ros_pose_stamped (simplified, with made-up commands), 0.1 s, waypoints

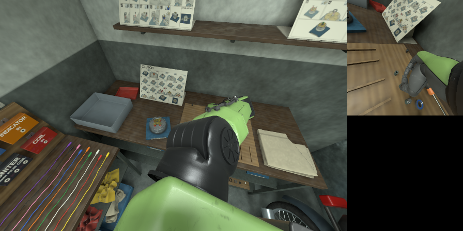R 59 -707 61, 7 10 -99, 80 -60 0, 2, tips 18 34 107, 19 56 109, 7 45 63, -10 43 55. Base. Head -66 52. Camera 80 -69 790, 25 -56 -79, -91 -41 0
pose: {position: {x: 0.0591, y: -0.7073, z: 0.0613}, orientation: {x: -0.892, y: -0.448, z: -0.054, w: 0.027}}
gripper: {position: 0.0016}
thumb: {thumb_x: 0.0179, thumb_y: 0.0336, thumb_z: 0.1065}
index: {index_x: 0.0189, index_y: 0.0558, index_z: 0.1089}
middle: {middle_x: 0.0065, middle_y: 0.0446, middle_z: 0.0631}
ring: {ring_x: -0.0100, ring_y: 0.0430, ring_z: 0.0555}
base: {forward: 0.0000, left: 0.0000, turn_left: 0.000}
head: {pan: -1.153, tilt: 0.909}

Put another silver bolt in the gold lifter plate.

pose: {position: {x: 0.0913, y: -0.6880, z: 0.0736}, orientation: {x: -0.835, y: -0.546, z: -0.050, w: 0.033}}
gripper: {position: 0.0005}
thumb: {thumb_x: 0.0178, thumb_y: 0.0365, thumb_z: 0.1044}
index: {index_x: 0.0199, index_y: 0.0494, index_z: 0.1053}
middle: {middle_x: 0.0065, middle_y: 0.0444, middle_z: 0.0638}
ring: {ring_x: -0.0100, ring_y: 0.0422, ring_z: 0.0560}
base: {forward: 0.0002, left: 0.0000, turn_left: -0.001}
head: {pan: -1.146, tilt: 0.909}
